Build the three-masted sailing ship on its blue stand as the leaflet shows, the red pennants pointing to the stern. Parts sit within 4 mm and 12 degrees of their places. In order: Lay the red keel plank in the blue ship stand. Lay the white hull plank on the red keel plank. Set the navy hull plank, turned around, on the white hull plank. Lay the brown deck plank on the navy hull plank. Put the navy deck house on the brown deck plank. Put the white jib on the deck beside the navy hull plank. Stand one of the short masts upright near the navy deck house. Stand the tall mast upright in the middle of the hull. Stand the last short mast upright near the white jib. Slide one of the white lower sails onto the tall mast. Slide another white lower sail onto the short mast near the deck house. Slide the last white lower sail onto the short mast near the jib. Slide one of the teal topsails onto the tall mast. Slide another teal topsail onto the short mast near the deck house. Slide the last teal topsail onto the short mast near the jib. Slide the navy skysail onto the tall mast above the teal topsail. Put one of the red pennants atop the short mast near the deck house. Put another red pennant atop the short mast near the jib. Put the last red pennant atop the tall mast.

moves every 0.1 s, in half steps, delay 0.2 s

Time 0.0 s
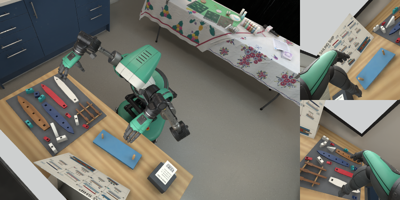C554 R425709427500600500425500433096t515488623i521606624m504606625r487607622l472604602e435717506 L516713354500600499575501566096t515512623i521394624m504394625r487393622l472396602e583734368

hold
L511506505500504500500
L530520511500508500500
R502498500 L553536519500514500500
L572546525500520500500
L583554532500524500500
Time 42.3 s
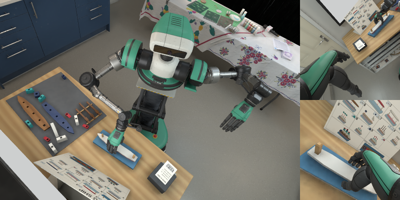C554 R498773352507600495453499412059t515509624i521583626m504583625r488584622l472586610e444729435 L637694370500600500569500572096t515512623i521394624m504394625r487393622l472396602e678687454

R463454518500502500500
R429462530500504500500
R408478542500504500500
R401490544500504498500
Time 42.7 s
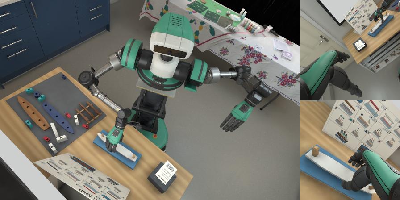C554 R493765354507600495452499412058t515510624i521583626m504583625r488584622l472586610e439724440 L637694370500600500569500572096t515512623i521394624m504394625r487393622l472396602e678687454

R399496546502506499500
R399496544500506500500e461440587
R399498544500506500500
R399498544
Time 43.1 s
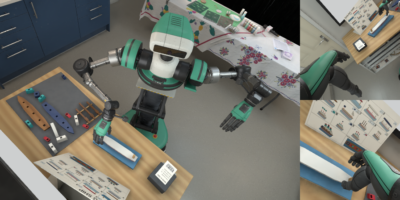C554 R472763363507600495449500414058t515510624i521583626m504583625r488584622l472586610e429715458 L637693371500600500569500572096t515512623i521394624m504394625r487393622l472396602e678687454

R399496544500504500500
R399496544500506500500
R399498546500506500500
R399496544500506500500
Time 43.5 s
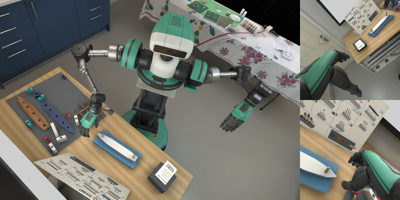C554 R452763372507600495446499416058t515510624i521583626m504583625r488584622l472586610e426701475 L637693371500600500569500572096t515512623i521394624m504394625r487393622l472396602e678687454

R399498544500506500500
R399496544500506500500
R399498546500506500500
R399498546500506500500
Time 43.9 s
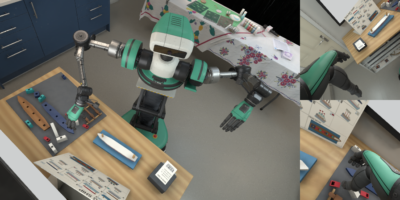C554 R431762381507600495443500418058t515510624i521583626m504583625r488584622l472586610e428689486 L637694371500600500569500572096t515512623i521394624m504394625r487393622l472396602e678687454

R399500544
R402506542500504500500e509486523
R413526537500506500500e503498507
R429544530500506500500e497508495
